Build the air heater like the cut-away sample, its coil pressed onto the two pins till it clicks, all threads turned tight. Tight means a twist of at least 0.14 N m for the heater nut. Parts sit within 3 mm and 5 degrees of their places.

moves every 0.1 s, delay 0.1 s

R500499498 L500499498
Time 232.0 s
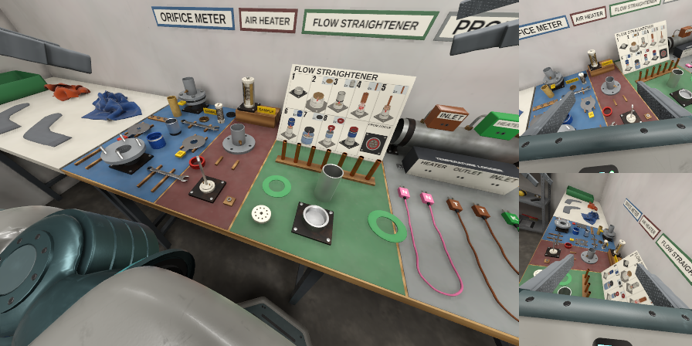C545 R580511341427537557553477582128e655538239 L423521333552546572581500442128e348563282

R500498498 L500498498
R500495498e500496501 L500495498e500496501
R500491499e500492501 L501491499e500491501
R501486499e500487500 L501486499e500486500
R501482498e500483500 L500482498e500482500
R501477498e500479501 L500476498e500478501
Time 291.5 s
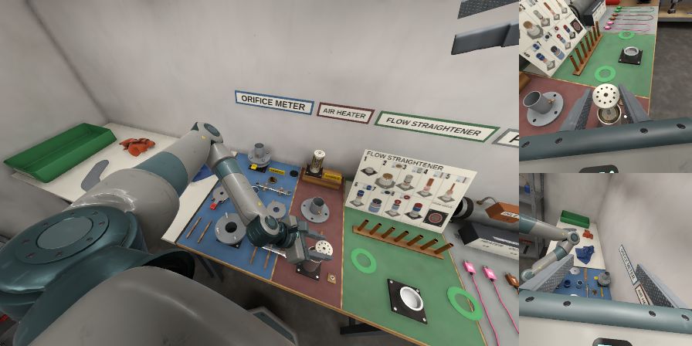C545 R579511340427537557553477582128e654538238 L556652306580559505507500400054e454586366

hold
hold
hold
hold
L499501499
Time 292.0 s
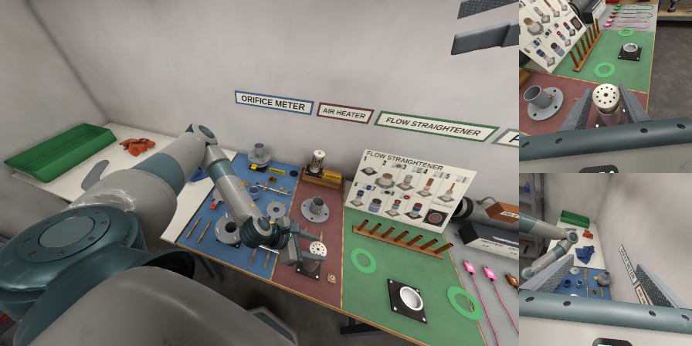C545 R579511340427537557553477582128e654538238 L553653306580560505507500400054e449587366

L500504500
L500509500
L500511500
L499509499
hold
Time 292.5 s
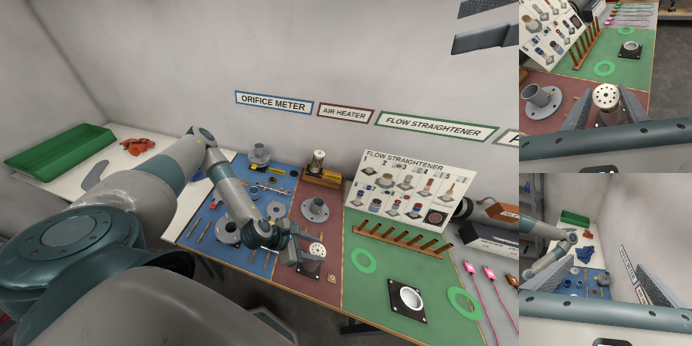C545 R579511340427537557553477582128e654538238 L553656306580560505507500400054e449589365

hold
hold
L499504499
L499508499
L499511499
L499510500
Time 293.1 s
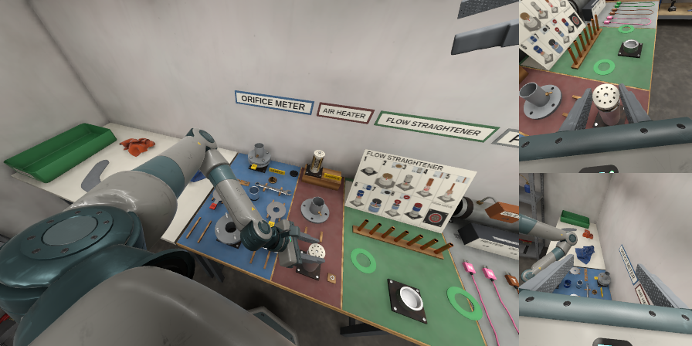C545 R579511340427537557553477582128e654538238 L553658306580560505507500400054e448591364

L499508500
L499505499
L499503499
L499502499500500501500
hold
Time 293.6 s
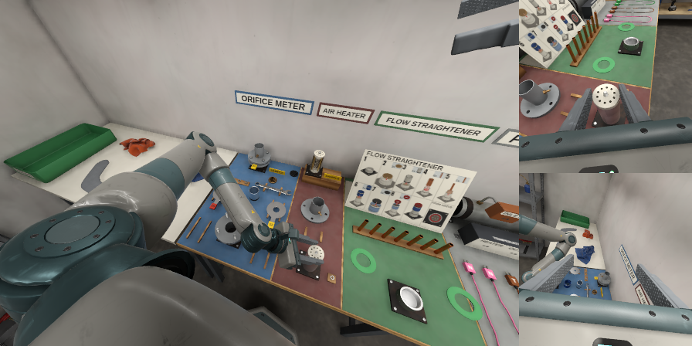C545 R579511340427537557553477582128e654538239 L553662306580559505507500400054e448593363

hold
hold
L499499499500500500500
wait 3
L500499499500500500528
hold
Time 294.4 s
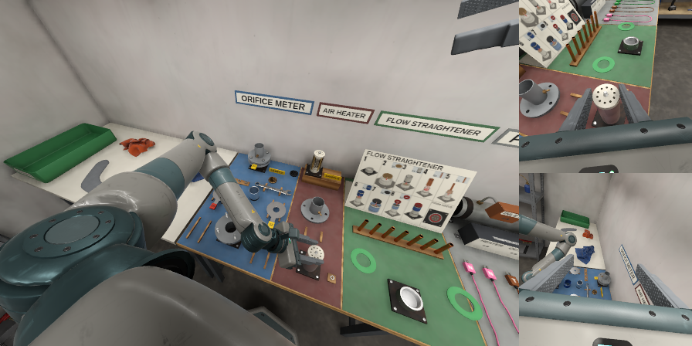C545 R579511340427537557553477582128e654538238 L553662306580560505507500400054e448593364

hold
hold
hold
hold
L491494514500500501490
L487488526500499503460
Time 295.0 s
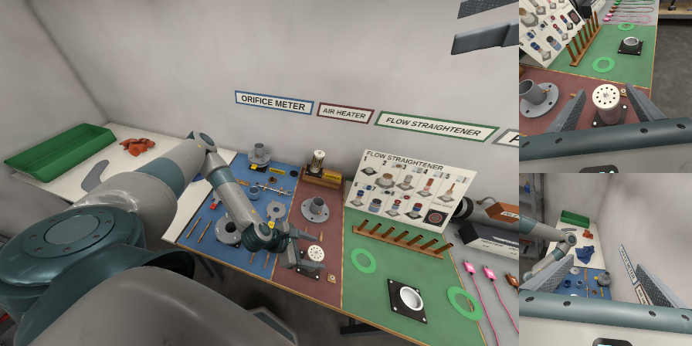C545 R579511340427537557553477582128e654538238 L553662306580560505507499400082e448593364

L501480522500499509460
L525476518502496514473
L538476491499497519500
L534476475499496521500
L520481465499497522500
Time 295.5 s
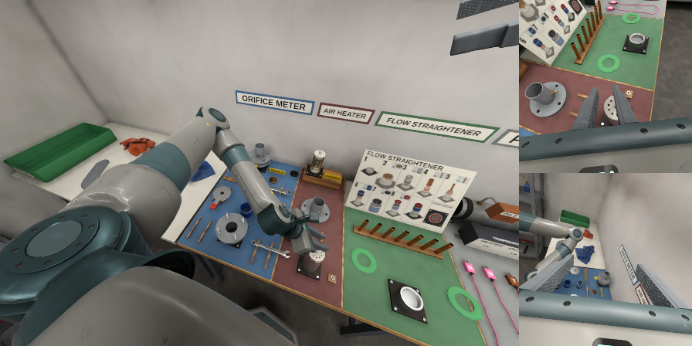C545 R579512340427537557553477582128e654538238 L560653310568573505509499400030e461574368

L508489463499497522500
L502504470499497522500
L503519479498497522500
L506533488497497522500
L509541492497497522500
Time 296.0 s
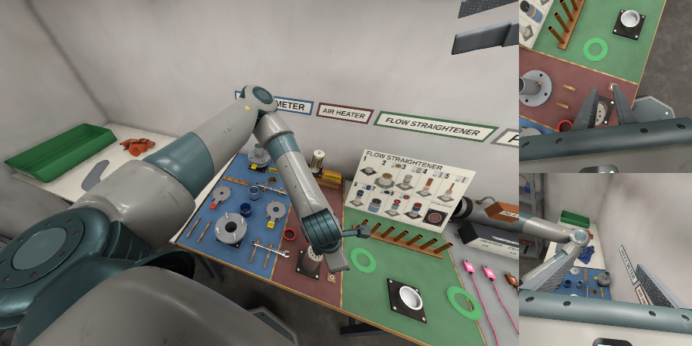C545 R579511340427537557553477582128e654538239 L564654298540592506514500401030e496557362

L510546493497497522500
L509547493497497521500
L509545493497497520500
L507541493497497518500
L504527495497498512500
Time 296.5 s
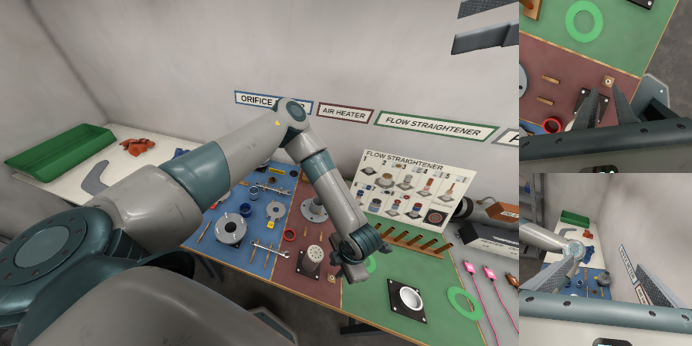C545 R579511340427537557553477582128e653538239 L569674295508600502518501402030e515560350

hold
L499502500
hold
hold
L499516499501500500500
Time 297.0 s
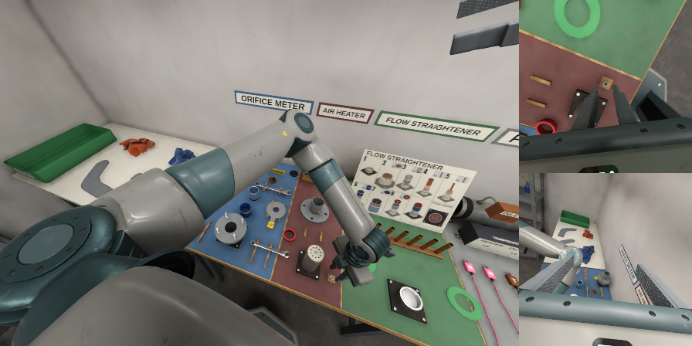C545 R579511340427537557553477582128e653538239 L570679294500600500520500402030e520565345

L500531499
L500537499
L500530500
L499517500500501499500
hold
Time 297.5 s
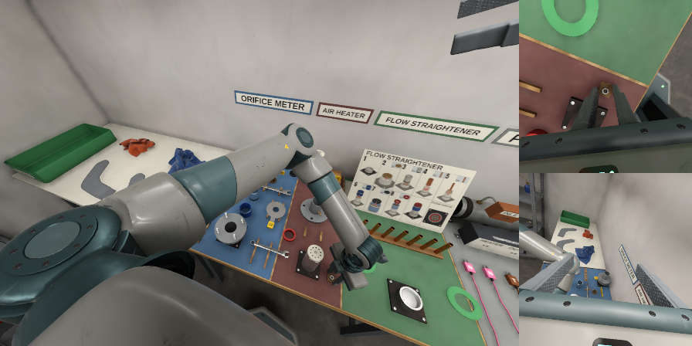C545 R579511340427537557553477582128e653538239 L570691294499600500520500402030e521574343

hold
L499499499500500500470
hold
hold
hold
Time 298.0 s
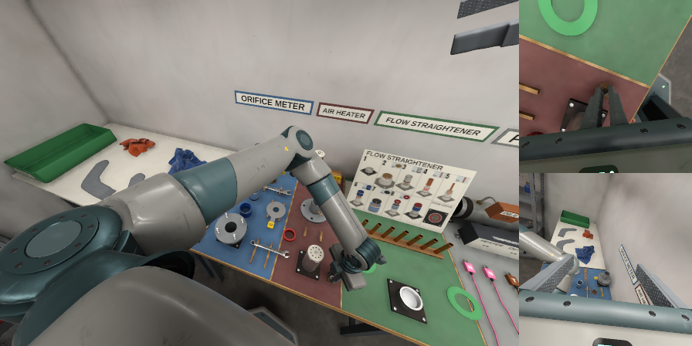C545 R579511340427537557553477582128e653538239 L570692294500600500519500402012e521576343

L498499500
hold
hold
hold
L499483500
L499465500
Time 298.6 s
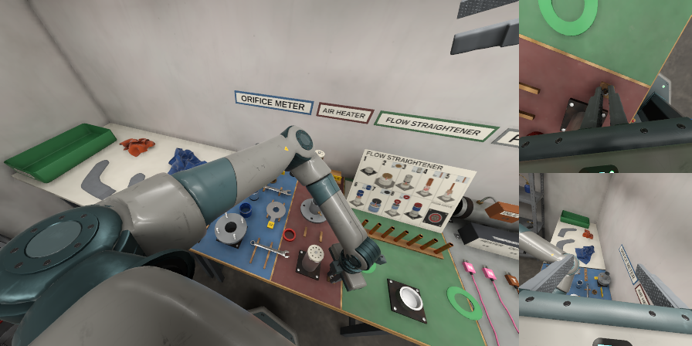C545 R579511340427537557553477582128e653538239 L570692294500600500519500402012e521576343

L497449501e497462509
L493443502500501500500e494455511
L487442505
L482443509500502500500
L477445513
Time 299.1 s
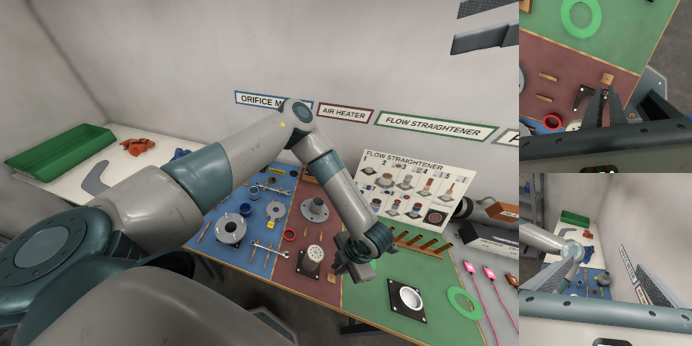C545 R579511340427537557553477582128e653538239 L568670296501600501518501402012e519560347

L472450516499502501500
L465463520
L461478523500502501500e461478522
L467499519e472493516
L477513513500497500500
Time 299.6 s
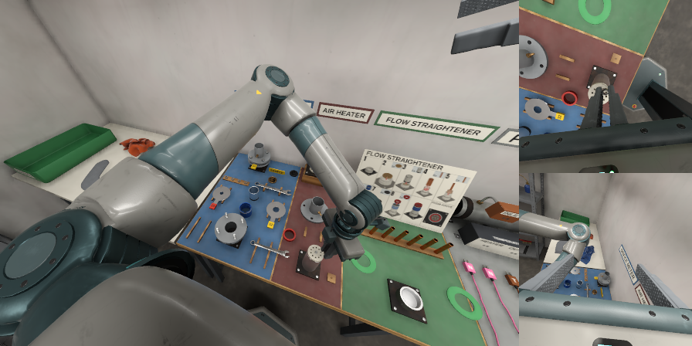C545 R579511340427537557553477582128e653538239 L554653304500600500515500401012e505544356

L489515505500477500500
L495508502500456500500
L498502500500440500500
L499500500500435500500e495513503
L498499500500434500500
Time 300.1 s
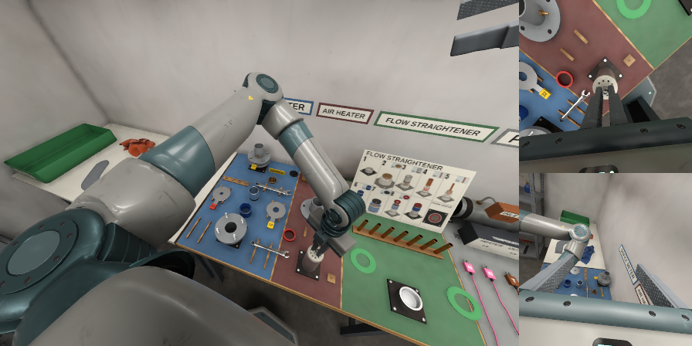C545 R579512340427537557553477582128e653538238 L550657306500600500563500422012e499549359

L498499500500434500500
L498499499500434500500
L499500499500434500500
L499500499501433500500e495513503
L499499500501433500500
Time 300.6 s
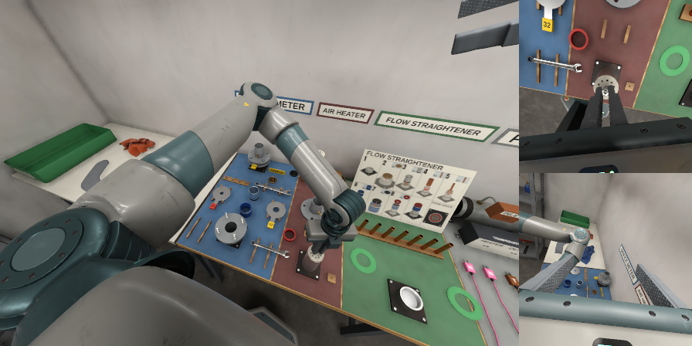C545 R579511340427537557553477582128e654538238 L550657306500600500599500513012e496555361

L499499500500433500500
L499499499500434500500
L498500500500434500500
L498499500500434500500e493516502
L498500499500434499500
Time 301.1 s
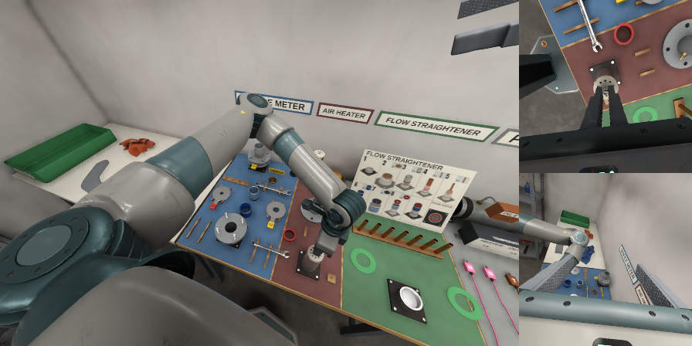C545 R579511340427537557553477582128e654538238 L551657306500600500541500591012e494561362

L499499499500434499500e494514501
L499500499500433500500
L499499500500433500500
L498499500500433500500
L498499500500434500500e493518500
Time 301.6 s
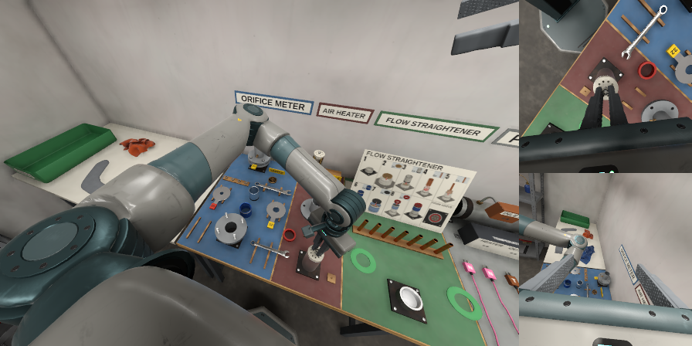C545 R579511340427537557553477582128e654538238 L551657306500600500443500582012e491568362

L498499499500434500500
L499500499500434500500e495516499
L499500499500433500500
L499499500501437500500
L499499500501456500500
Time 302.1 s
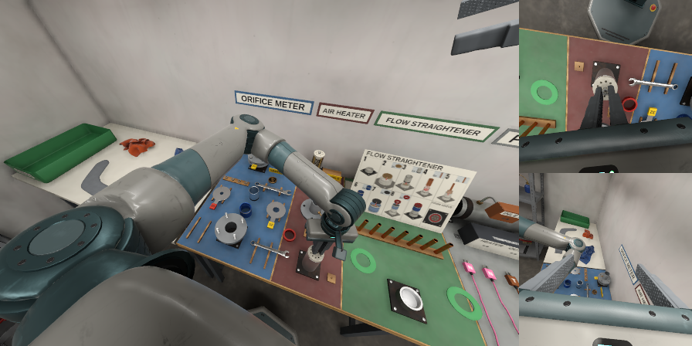C545 R579511340427537557553477582128e654538238 L551657306500600500400500494012e489576362

hold
L499499499500494499500
L498499499
hold
L498500500500500500500
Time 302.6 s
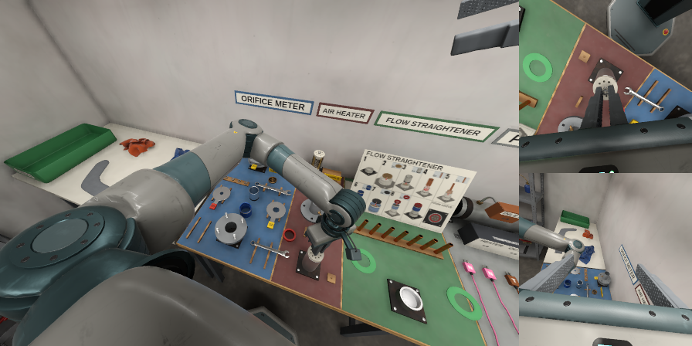C545 R579512340427537557553477582128e654538238 L551657306500600500406500466012e488580361

L499501500
L499503499
L499504499
hold
L499503500
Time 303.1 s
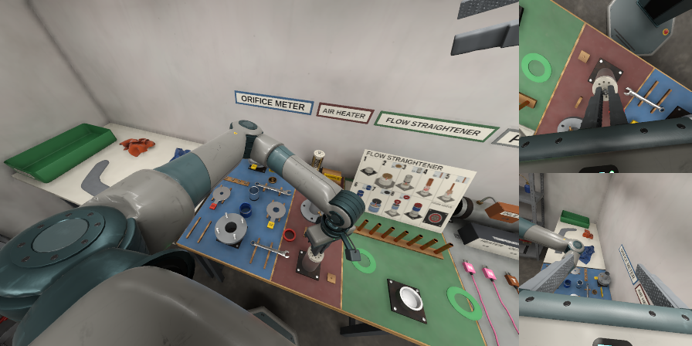C545 R579512340427537557553477582128e654538238 L551658306500600500406500466012e488581361

L498503500
L498504500
L498504499
L499503499
hold
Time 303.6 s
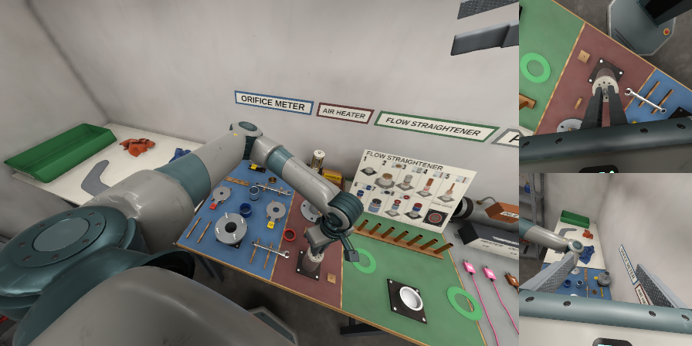C545 R579512340427537557553477582128e654538238 L551660306500600500406500466012e487582361

hold
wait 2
L498502499500522500500e503492501
L498502499500544500500
L498502499500561500500
L498502499500565500500e507481501
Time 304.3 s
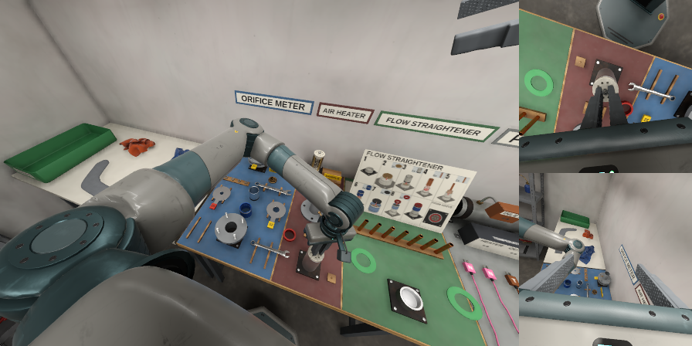C545 R579511340427537557553477582128e654538239 L551660306500600500400500497012e488579362

L498502499500566500500
L498502499500566500500
L498502499500565500500
L498502499500565500500e508482499
L498502499500566500500
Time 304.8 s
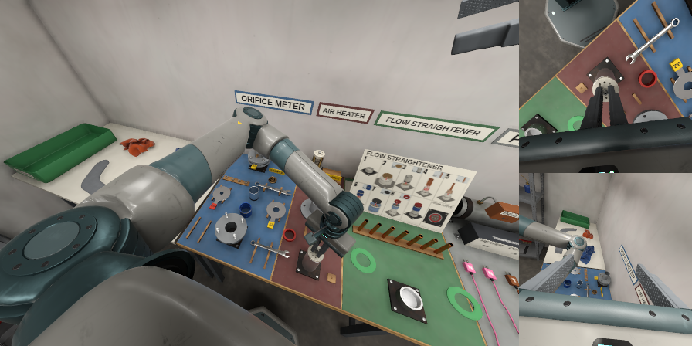C545 R579511340427537557553477582128e654538239 L551660306500600500443500582012e491571362

L498502499500564500500
L498502499500551500500
L498502499501537500500
L498502499501527500500
L498502499500523500500
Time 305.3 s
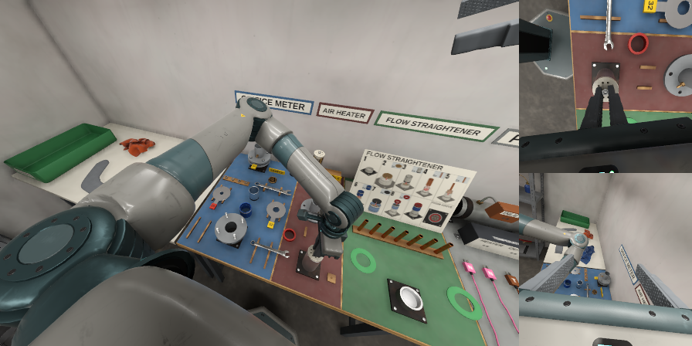C545 R579511340427537557553477582128e654538239 L551660306500600500519500598012e493564362

L498502499500522500500
L498502499500524500500
L498502499500537500500e505491498
L498502499500551500500
L498502499500561500500
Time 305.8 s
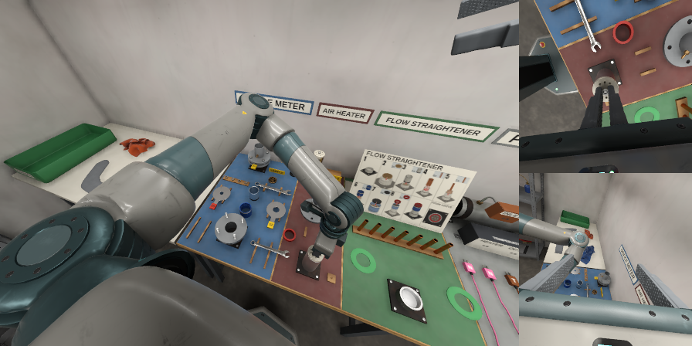C545 R579512340427537557553477582128e654538238 L551660306500600500558500581012e494562362

L498502499500565500500
Re499501502 L498502499500566500500e509484496
L498502499500566500500
L498502499500566500500
L498502499500565500500
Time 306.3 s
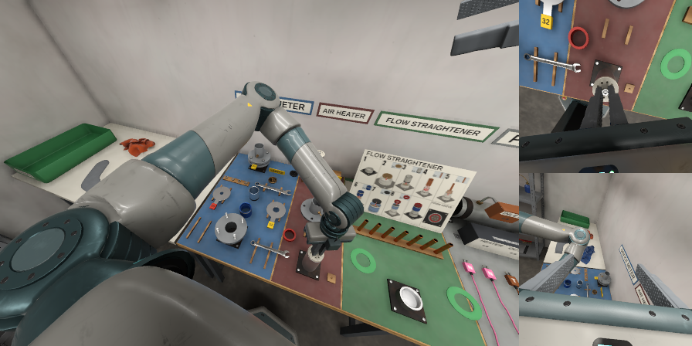C545 R579512340427537557553477582128e654538238 L551660306500600500600500497012e498554360

L498502499500566500500
L498502499500566500500e508488495
L498502499500566500500
L498502499500565500500
L498502499500566500500e510487493
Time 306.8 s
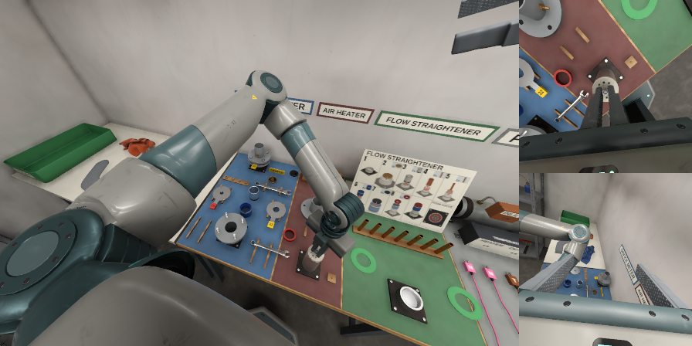C545 R579511340427537557553477582128e654537238 L551660306500600500551500414012e501548358

L498502499500566500500
L498502499500566500500
L498502499500562500500
L498502499500544500500
hold
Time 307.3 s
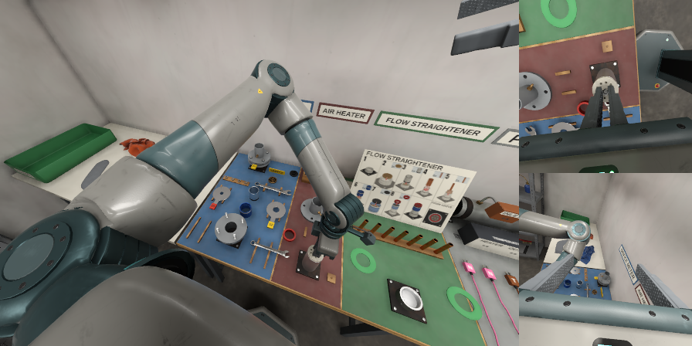C545 R579511340427537557553477582128e654538238 L551660306500600500458500409012e504542356

hold
hold
hold
L499499500
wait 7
L498499500500500500510
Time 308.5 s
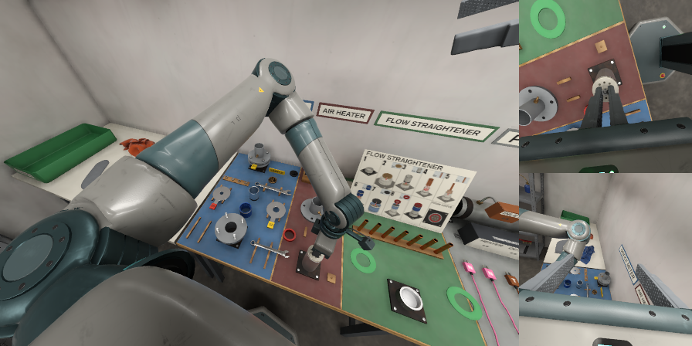C545 R579511340427537557553477582128e654538238 L551660306500600500448500415012e505541355

hold
hold
hold
L499500499500495500500
L499501499500476500500
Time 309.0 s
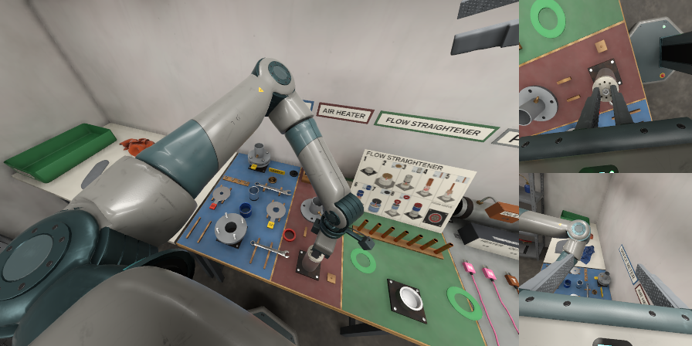C545 R579511340427537557553477582128e654538238 L550660306500600500448500415022e505541355

L499502498500455500500
L498501499500441499500
L498500499501436500500
L498499500501435500500e492513506
L498499499500434500500
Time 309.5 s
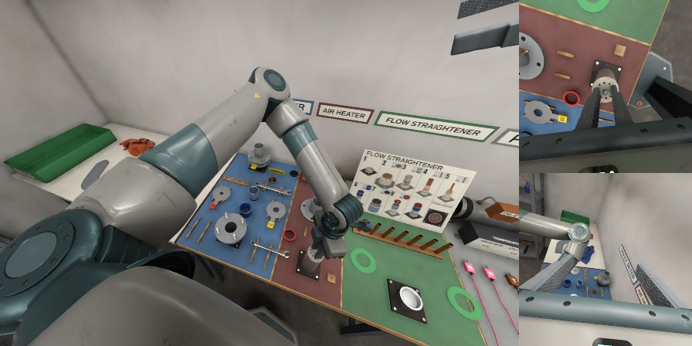C545 R579511340427537557553477582128e654537238 L551661306500600500519500402022e503546357

L498500499500434499500
L499499499500434499500e492515505
L499500500500435500500
L499500500500435500500
L498500500500435500500e493514504
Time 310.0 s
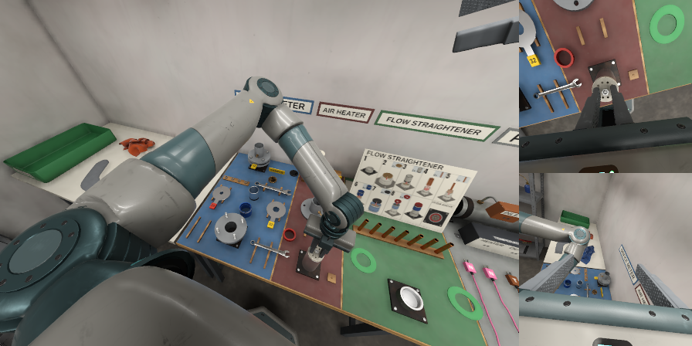C545 R579511340427537557553477582128e653537238 L551660306500600500593500464022e499551359

L498499499500434500500
L498499500500434500500
L499499499500435500500
L499499500501435500500
L499499499501435500500e495514502
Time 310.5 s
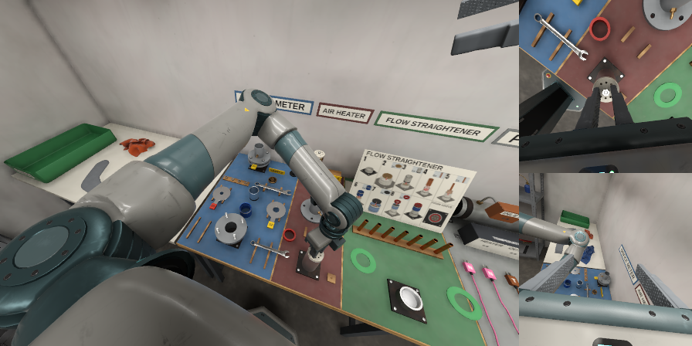C545 R579511340427537557553477582128e654538238 L551661306500600500580500559022e496559361

L498500500500434500500
L498500499500434500500
L498500499500435500500
L499499499500435500500e493518501
L499499500500435499500
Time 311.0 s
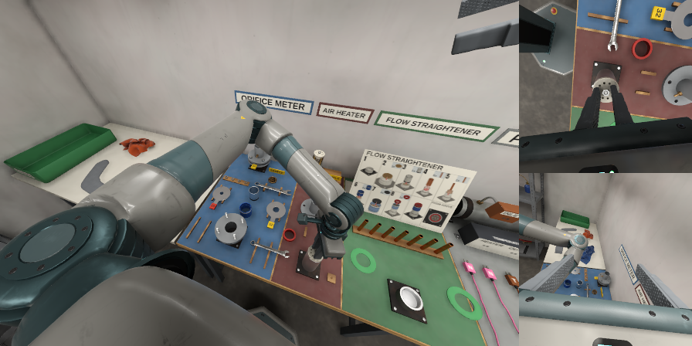C545 R579511340427537557553477582128e654537238 L550661306500600500493500600022e493566362

L499499500500434499500
L498499500500435500500e492519500
L498500499500435500500
L499500499500435500500e495516499
L499500499500439500500
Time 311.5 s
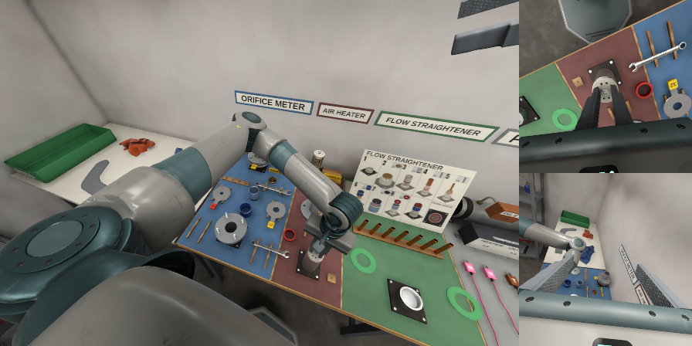C545 R579511340427537557553477582128e654537238 L551661306500600500412500547022e490574362

L499499500500459500500
L499499500500480500500
hold
L498499500501499500478
hold
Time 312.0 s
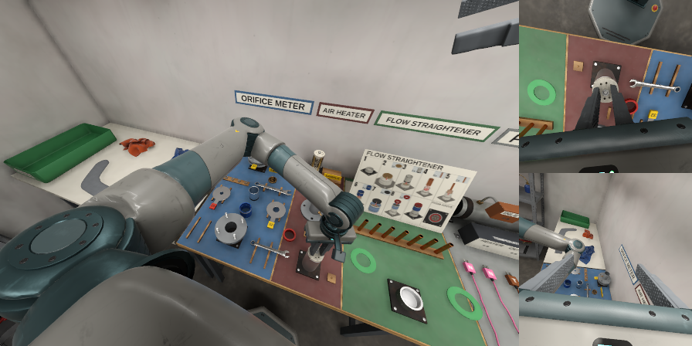C545 R579511340427537557553477582128e654537238 L551660306500600500400500502022e488579361

hold
hold
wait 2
L498499499500523500500
L498499499500545500500
L498499499500561500500e505481502
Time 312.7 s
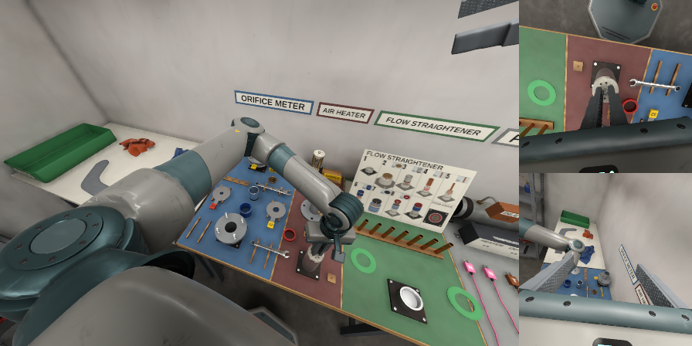C545 R579511340427537557553477582128e654537238 L551660306500600500400500508012e489578361

L498499499500565500500
L498499499500566500500
L498499499500566500500
L498499499500566500500e506482500
L498499499500566500500
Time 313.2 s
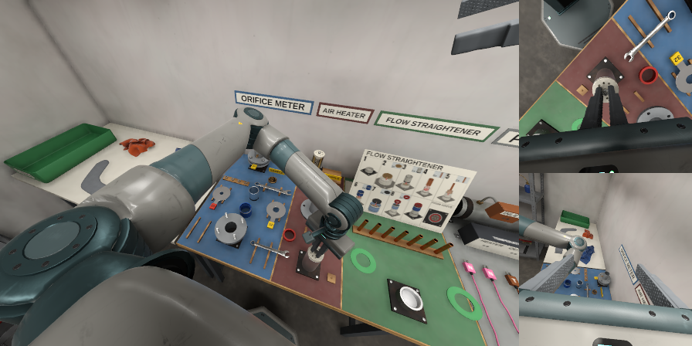C545 R579511340427537557553477582128e654537238 L551661306500600500451500587012e491570362

L498499499500565501500
L498499499500565501500e509480498
L498499499500566501500
L498499499500566500500
L498499499500566500500
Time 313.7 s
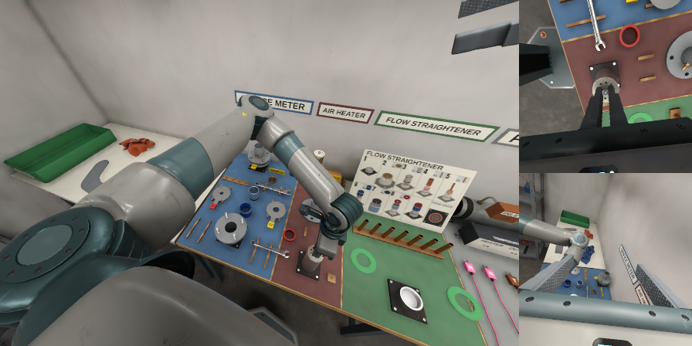C545 R579511340427537557553477582128e654537238 L551660306500600500548500588012e495562361

L498499499500566500500e507484497
L498499499500566500500
L498499499500565500500
L498499499500565500500
L498499499500566500500e507485496
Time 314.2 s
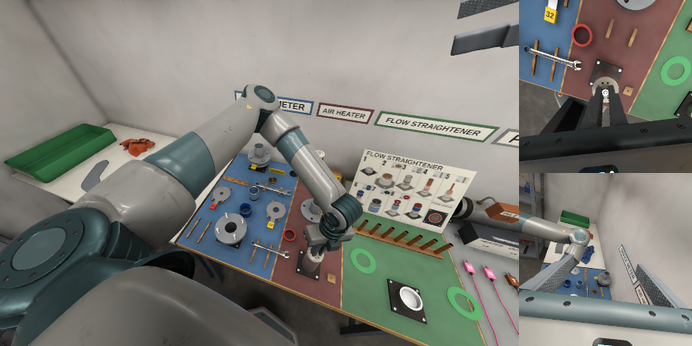C545 R579512340427537557553477582128e654538238 L551661306500600500600500506012e498555360

L498499499500566500500
L498499499500566500500
L498499499500566500500
L498499499500566500500e510486493
L498499499500565500500
